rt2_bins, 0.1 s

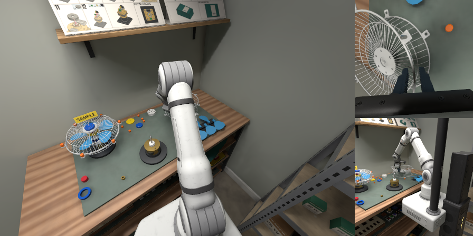R 688 -221 99, 27 -40 -87, -49 73 -48, 22. Base. Camera -3 111 707, 66 -35 -67, -47 -88 0

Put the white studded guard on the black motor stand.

0 128 128 128 128 128 128 255 128 128 128
